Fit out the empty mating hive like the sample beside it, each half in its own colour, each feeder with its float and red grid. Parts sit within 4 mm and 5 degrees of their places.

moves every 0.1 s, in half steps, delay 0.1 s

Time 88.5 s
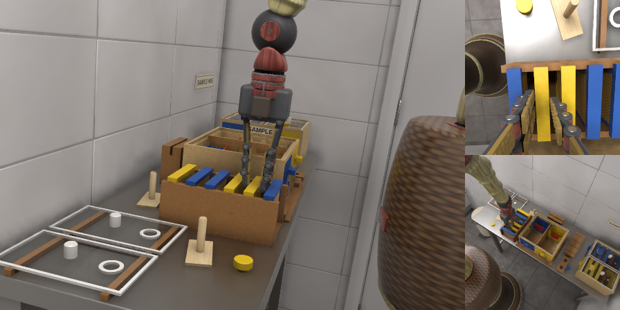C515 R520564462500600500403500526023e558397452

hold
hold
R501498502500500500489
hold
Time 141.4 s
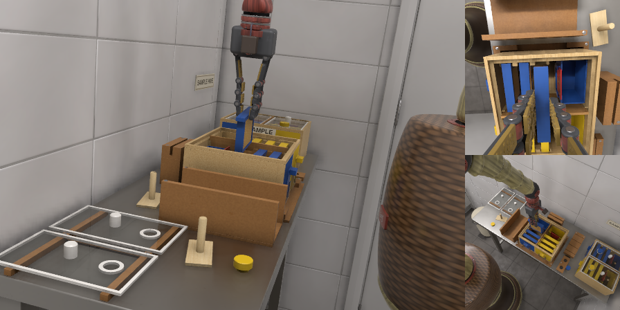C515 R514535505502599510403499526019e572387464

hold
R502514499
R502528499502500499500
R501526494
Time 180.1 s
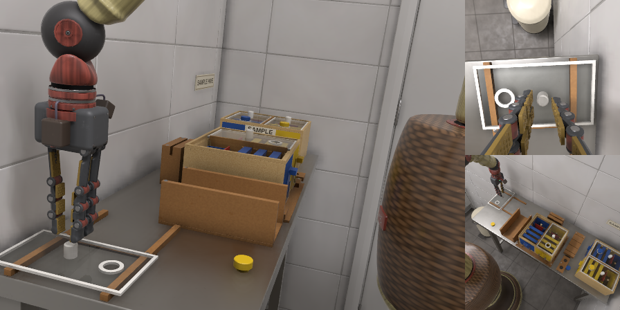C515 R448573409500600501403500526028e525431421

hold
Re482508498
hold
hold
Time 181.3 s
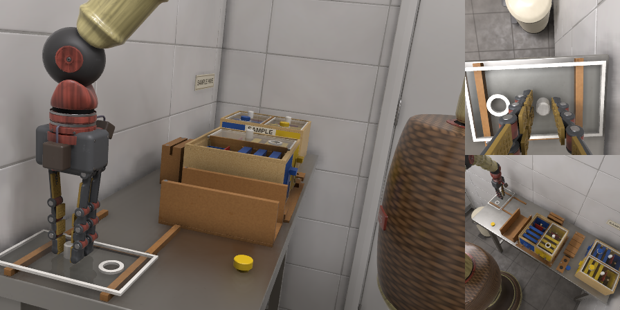C515 R448581409500600500403499526028e522437421

hold
R503496501
R503496501500500500484
hold
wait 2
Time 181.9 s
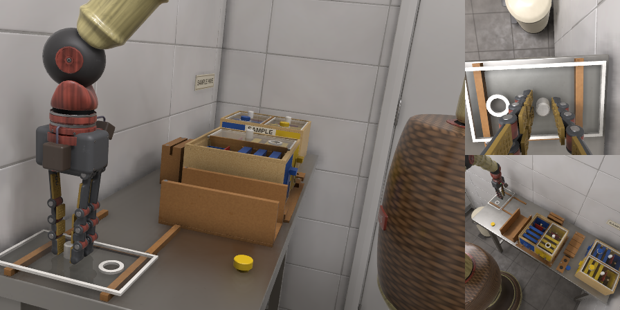C515 R448581409499600500403499526026e522437421

hold
hold
hold
hold
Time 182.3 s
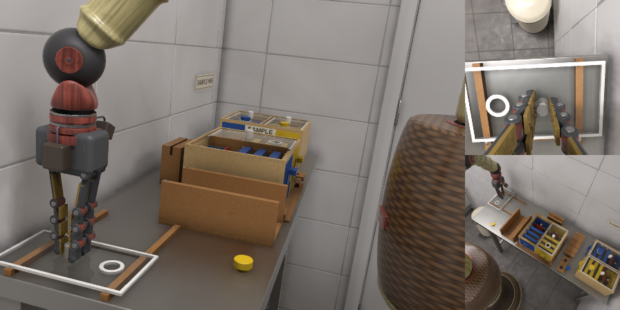C515 R448581409499600500404499526019e522437421

R502490503
R503466505
R506436508
R517412525
R532408546
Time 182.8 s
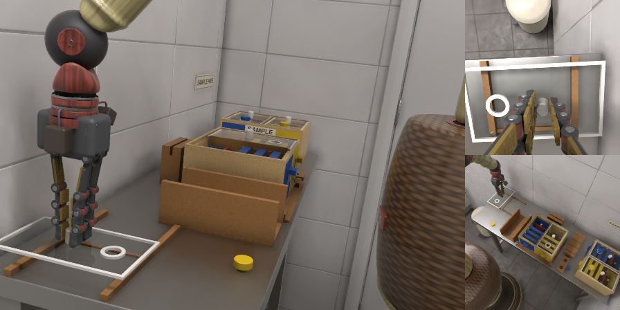C515 R448573410499600500403499526019e524432421

R544418567501500497500
R552436579
R556454585502500496500
R557464590502500496500
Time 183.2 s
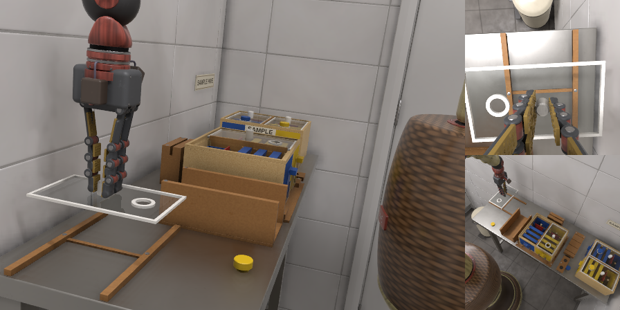C515 R459557426499600500403499526019e535414431

R559472593502500496500
R563478595502500496500
R563480595
R563482595
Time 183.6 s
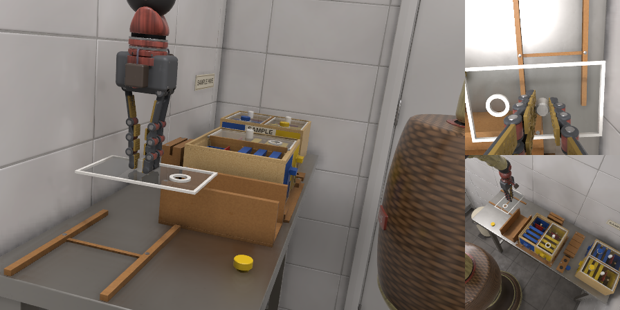C515 R471553446501600501403501526019e542406441

R561482596502500496500
R561482596
R560484595
R562484593503500498500
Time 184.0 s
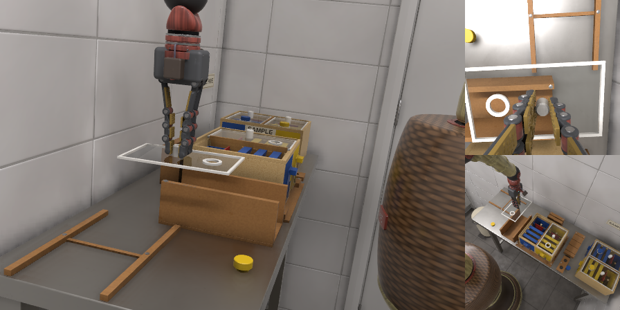C515 R484550465502600502403502526019e549400451

R563482595
R563482595503500498500
R560482595502500496500
R560486595
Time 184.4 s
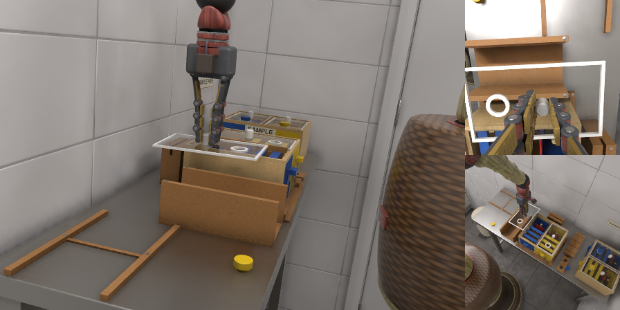C515 R496547485504600503403503526019e557396460

R560488595503500498500
R559494590503500498500
R549502575
R536510556
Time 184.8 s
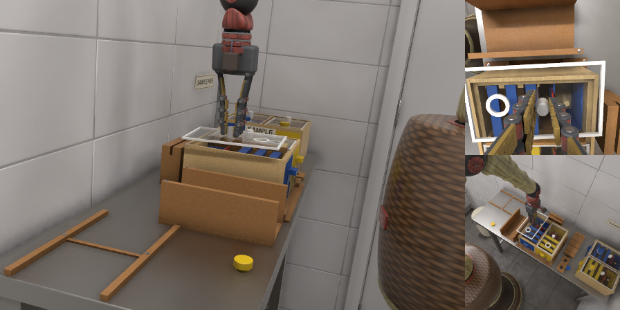C515 R508546503505600503403504526019e563395469

R520508530
hold
Re483502504
R501496497502500499500
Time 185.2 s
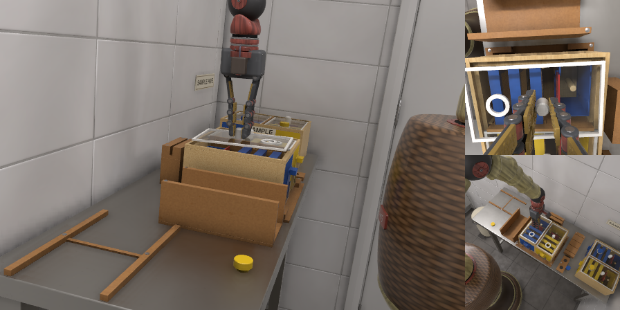C515 R511548507505600504404504526019e563396471

R502498499
hold
hold
R501506497
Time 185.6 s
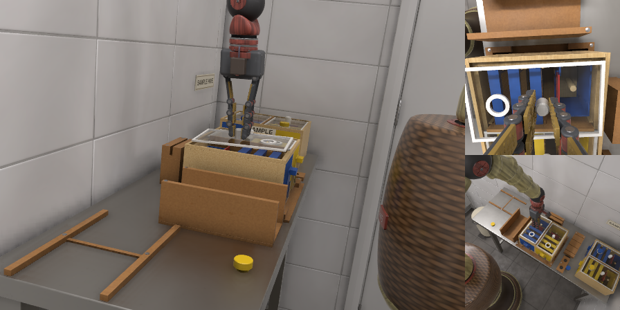C515 R510548507506600505404504526019e562396471

R499514496500502500500
R495512493
R492504491
R495504493498500504500
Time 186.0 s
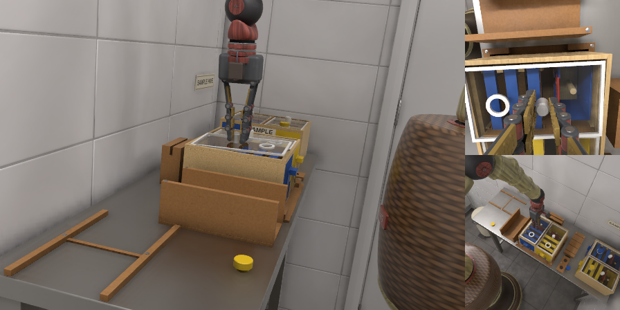C515 R509551507506600504404504527019e560398472

R501510497494500509500
R506510501495500511500
R507508503497500507500
hold
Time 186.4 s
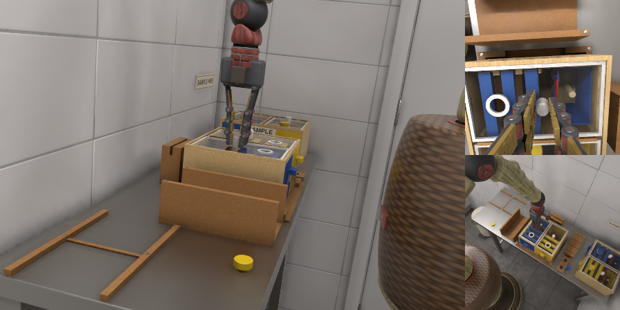C515 R510553507500600501404499527019e561399474

hold
R503498498
hold
R503500498500500500522
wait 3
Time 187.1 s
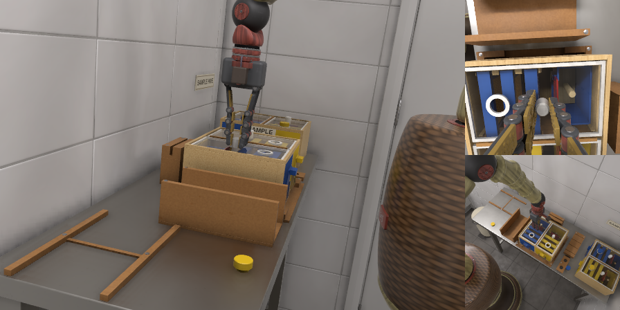C515 R510553507500600501404499527019e561399474

hold
hold
hold
hold
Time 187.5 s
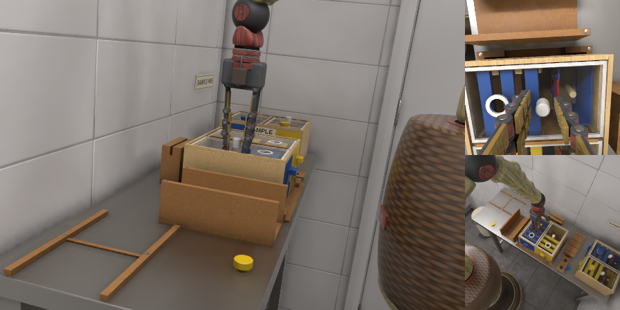C515 R510554507500600501404500527041e561399474

R502490496
R503468493
R503446486
R504442456
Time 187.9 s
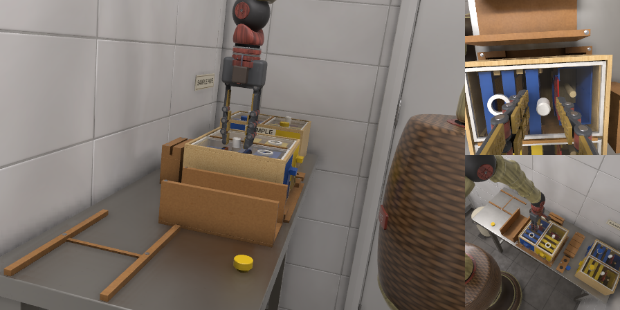C515 R510552507500600501404500527041e562397473

R507456422
R509482399
R508506395
R508522395497500499500
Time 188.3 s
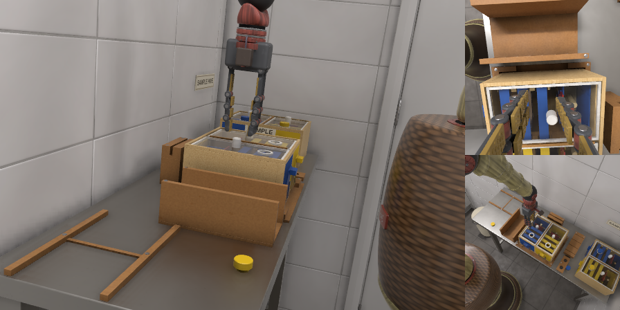C515 R511543490500600502404499527041e567390461

R508528395
R509532397
R512534397
R510536398
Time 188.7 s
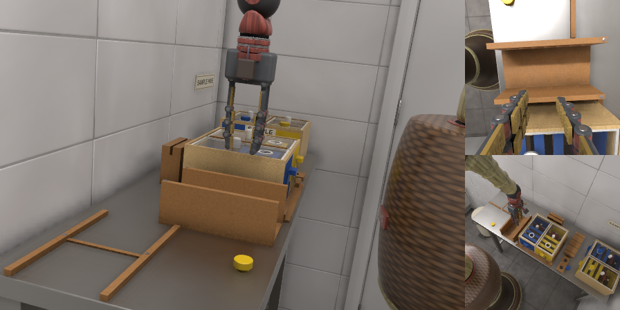C515 R512550469500600501404500527041e564391451

R509536397
R509536399
R509538399
R510540401
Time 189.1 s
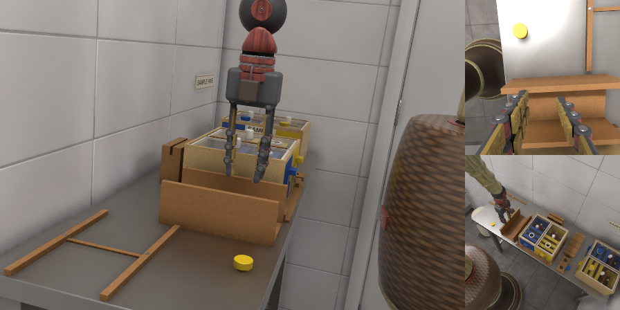C515 R513558447500600501404499527041e558395441

R508544402
R509548407
R509554414
R507556437
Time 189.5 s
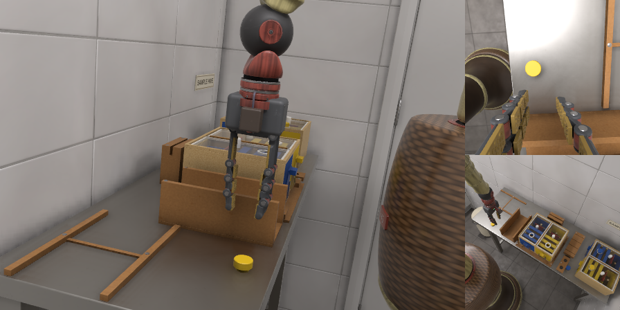C515 R514566429500600501404499527041e554400431

R502552460
R503532483
hold
hold
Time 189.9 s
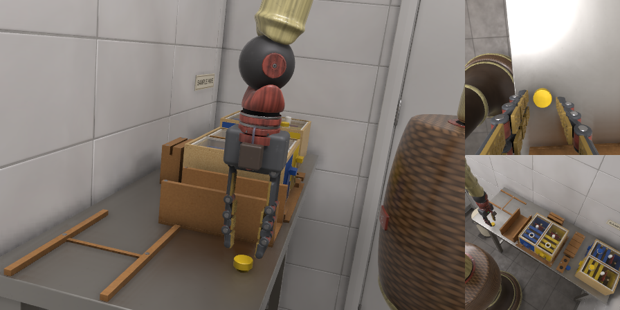C515 R515577419500600501404500527041e548408424

hold
hold
hold
hold
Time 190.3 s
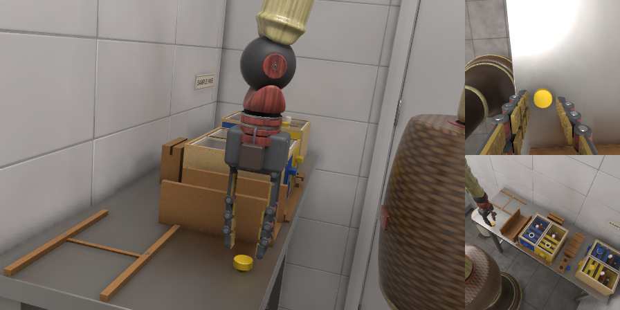C515 R515577419500600500404500527041e548408424

R499500503
hold
hold
hold
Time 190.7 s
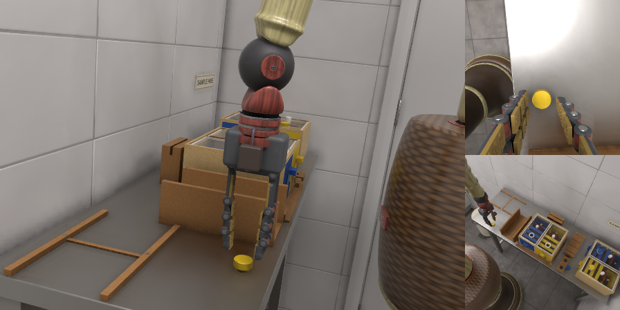C515 R515577419500600500404500527041e547408424

R504512502500498500500
R504526502
R504530502
R500520500
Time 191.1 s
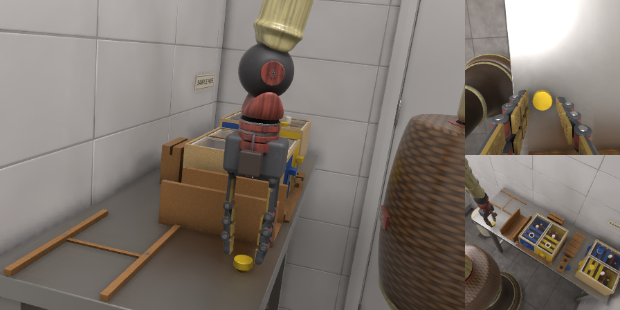C515 R515580419500600500403500526041e545411424

hold
R504500502
R504496502
hold
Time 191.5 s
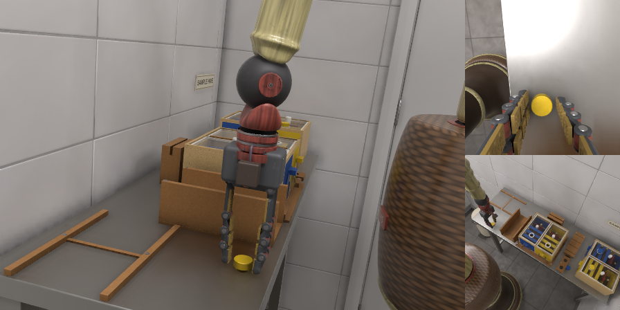C515 R515583419500600500403500526041e544413424

hold
hold
R501498502500500500482
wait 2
R503496501
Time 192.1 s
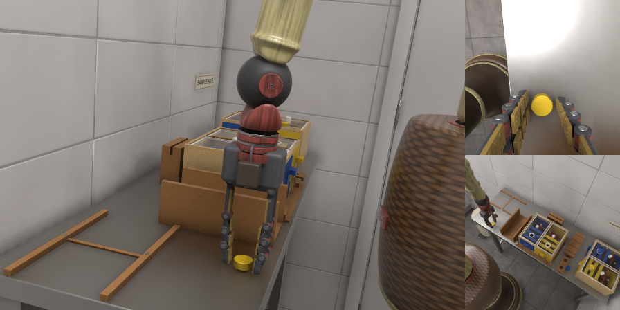C515 R515583419500600500403500526041e544413424

hold
hold
hold
hold
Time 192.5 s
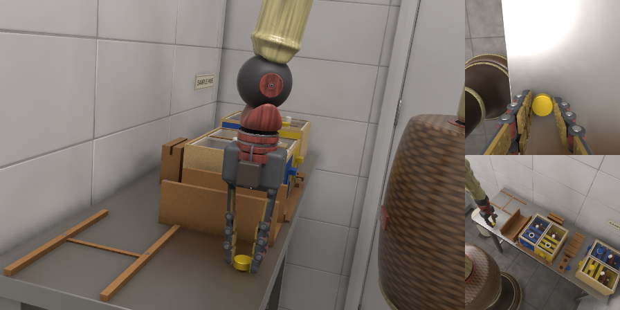C515 R515583419500600500403500526030e544413424

R502480503
R502452503500500500504
R503422512
R507406524
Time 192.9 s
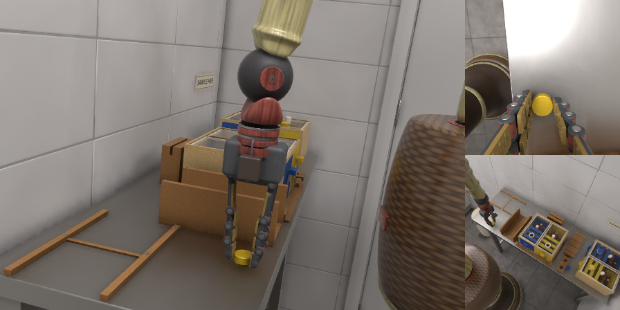C515 R515577419500600500403500526030e549406425

R509402542
R510410561
R514426577
R516442591
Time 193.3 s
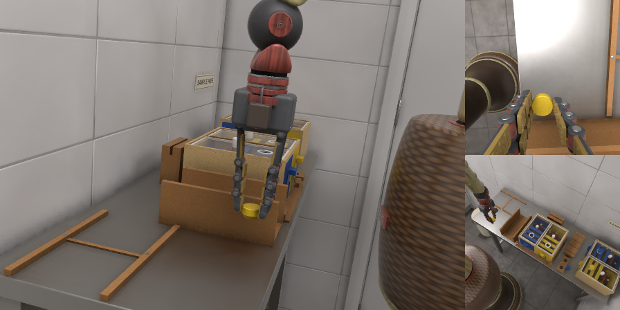C515 R517558429499600500403499526030e562393434

R517456600
R518466604
R522476606
R521482609
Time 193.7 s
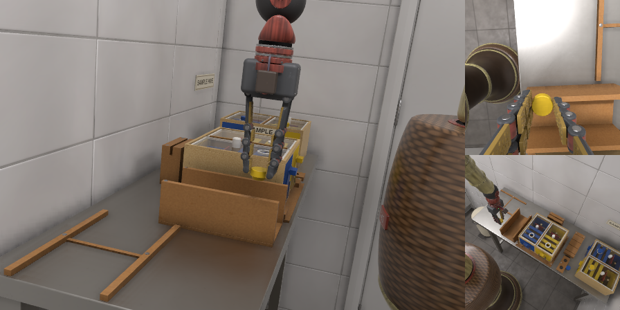C515 R520550447500600499403500526030e568388442

R520486610
R520488610
R520488610
R520488610
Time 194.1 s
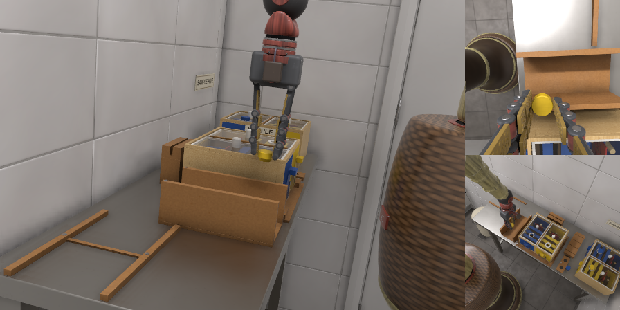C515 R524547472500600499403500526030e573387455

R521486609
R521486609
R521488609
R519488608
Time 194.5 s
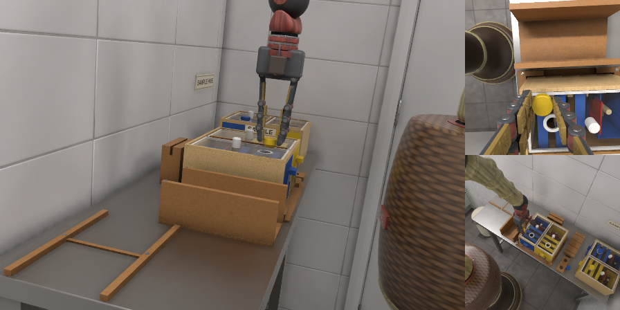C515 R528545491500600499403500526030e576387463

R519490608
R520492607
R521498609
R520504607
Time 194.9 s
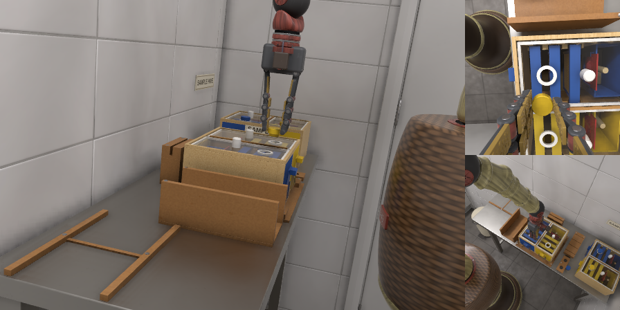C515 R532543517500600500403500526030e578390477

R519518591500502500500
R514532566
R509532538503500501500
R503516512
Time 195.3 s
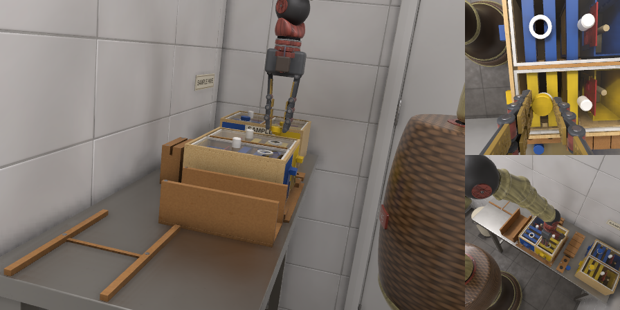C515 R535548534500600499404500527030e577396487

Re489504512
hold
hold
hold
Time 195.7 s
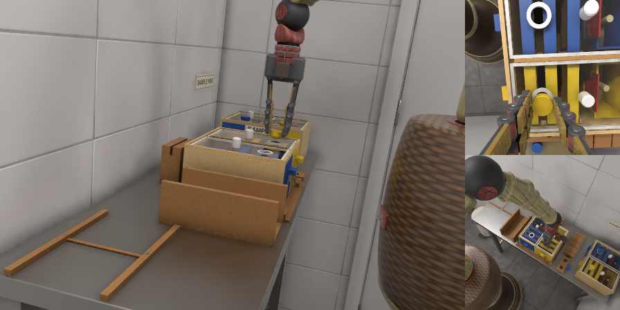C515 R535549535500600500403499526030e577396487

hold
hold
R504496495
hold
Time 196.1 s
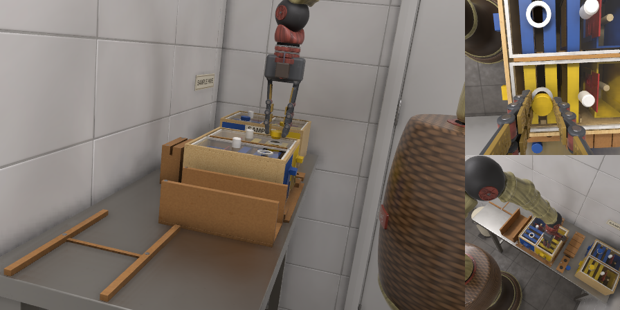C515 R535549535500600500403500526030e577396487

hold
hold
R502508499
R501518497
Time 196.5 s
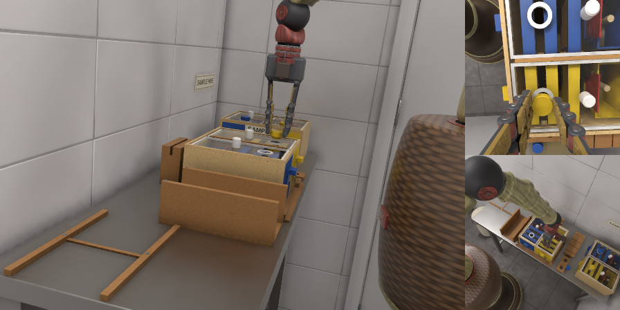C515 R536549535500600500403499526030e576396488

R501524497
R499522498500500500500
R502516496
R503512498
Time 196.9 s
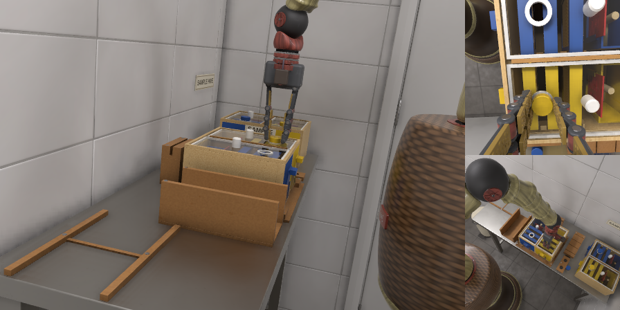C515 R535553535500600500404500526031e575399489

R503506498
R503500498
R502498496
hold
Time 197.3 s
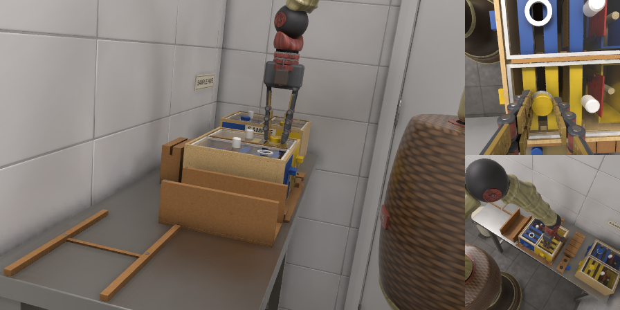C515 R535553535500600500403500526030e575398489

hold
R503498498500500500511
hold
hold
hold
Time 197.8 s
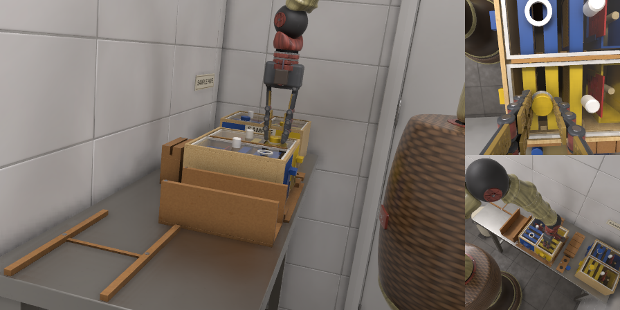C515 R535554535500600500403500526032e575398489

hold
hold
R502482499
R504458502
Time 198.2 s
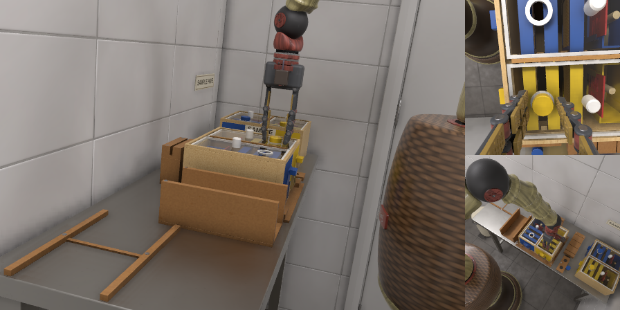C515 R536554535500600500404500526042e575398489

R513450525
R526464560
R536490584
R540510597
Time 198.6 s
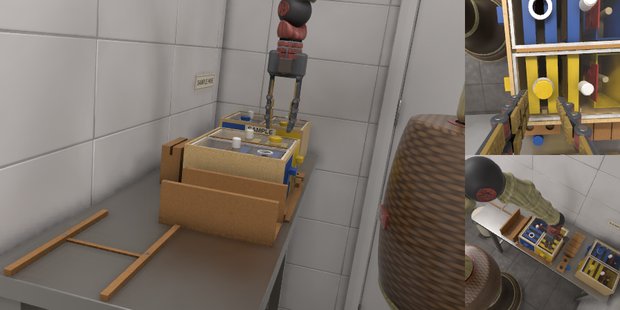C515 R539546543500600500404500526042e580396492

R538526595
R538534590
R536542584
R535552580
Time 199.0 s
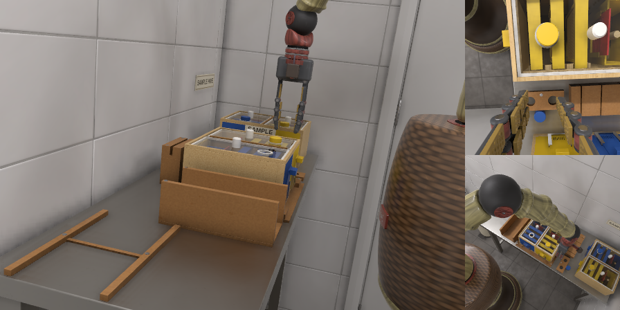C515 R547552563500600499404500526042e582406505

R532568568
R526582555
R518584536
R510574518
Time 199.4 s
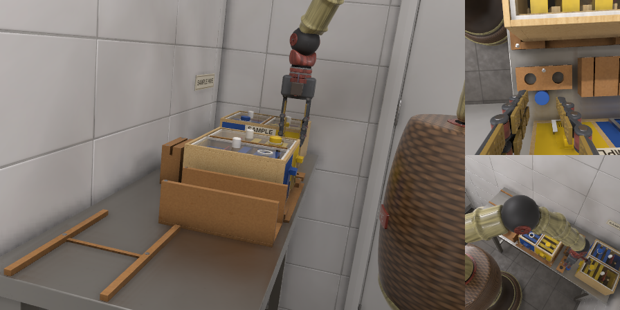C515 R553568577500600499404500526042e582420518

R502550503
R501522497
hold
hold
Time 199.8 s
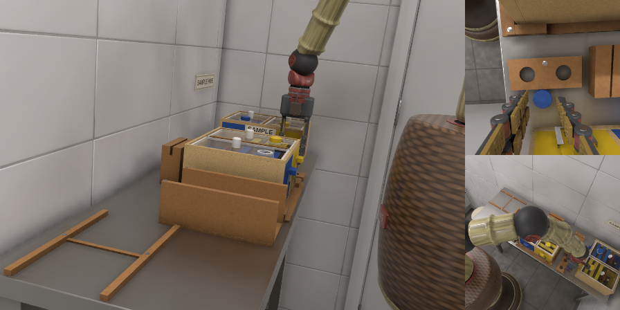C515 R553577579500600500404500526042e582425520

hold
R501510497
R501522497
R502524496
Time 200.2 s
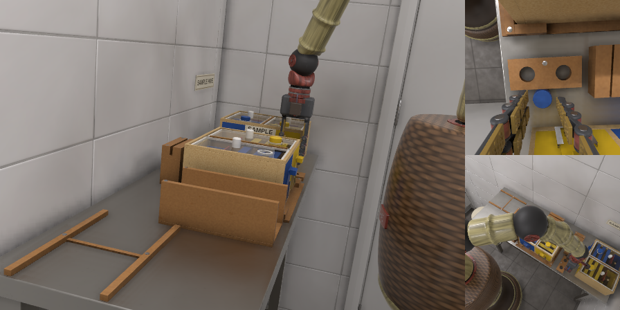C515 R553578579500600500404500526042e581427521

R502516499
hold
R502498496
R502496496
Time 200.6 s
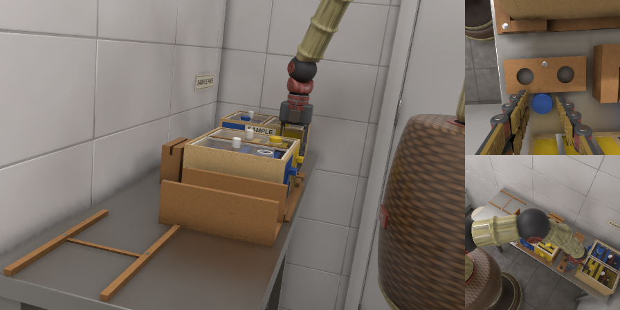C515 R553582579500600500403500526042e581429522

hold
R502496499501500502482
hold
R502496496500500500500
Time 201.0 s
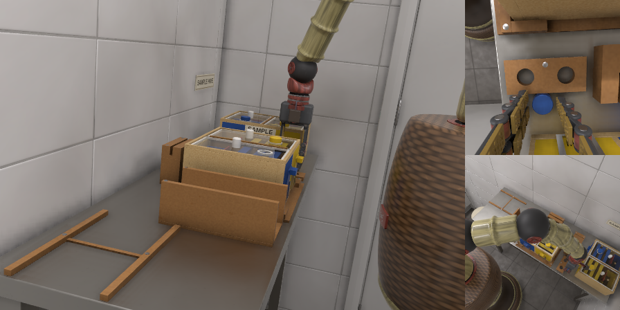C515 R554582579499600500404499526042e581429522

hold
hold
R502496499
R502492499
